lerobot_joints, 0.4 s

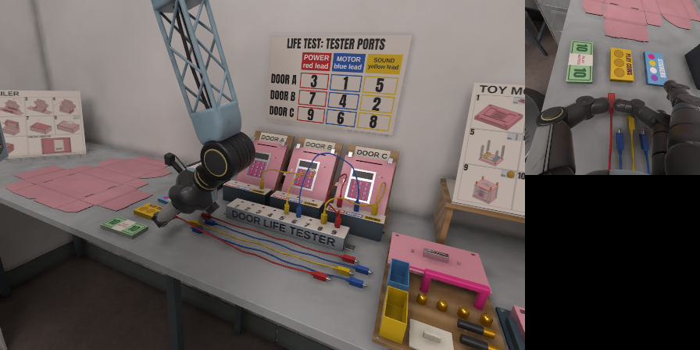R joints -59 61 -20 115 -83 -61 89, 351 520 43, -42 56 -71, 70 70 14, 5, tips 0 -17 157, 30 94 177, 0 12 160, -30 93 177. Torso joints 589. Base. Camera 375 -188 402, 27 90 -34, 96 -27 5
{"j1.pos": -58.9, "j2.pos": 61.1, "j3.pos": -19.6, "j4.pos": 114.7, "j5.pos": -83.1, "j6.pos": -60.6, "j7.pos": 89.0, "grip.pos": 3, "thumb_x.pos": 0.0, "thumb_y.pos": -16.7, "thumb_z.pos": 157.4, "index_x.pos": 30.3, "index_y.pos": 94.1, "index_z.pos": 176.6, "middle_x.pos": 0.0, "middle_y.pos": 11.6, "middle_z.pos": 159.7, "ring_x.pos": -30.3, "ring_y.pos": 93.2, "ring_z.pos": 176.8, "t1.pos": 588.8, "forward.pos": 0.0, "left.pos": 0.0, "turn_left.pos": 0.0}

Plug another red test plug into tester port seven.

{"j1.pos": -66.9, "j2.pos": 54.5, "j3.pos": -20.9, "j4.pos": 120.1, "j5.pos": -88.4, "j6.pos": -55.1, "j7.pos": 89.7, "grip.pos": 0, "thumb_x.pos": 0.0, "thumb_y.pos": -9.7, "thumb_z.pos": 153.4, "index_x.pos": 30.3, "index_y.pos": 94.7, "index_z.pos": 176.7, "middle_x.pos": 0.0, "middle_y.pos": 0.6, "middle_z.pos": 153.8, "ring_x.pos": -30.3, "ring_y.pos": 93.6, "ring_z.pos": 176.4, "t1.pos": 590.1, "forward.pos": -0.1, "left.pos": 0.0, "turn_left.pos": 0.0}
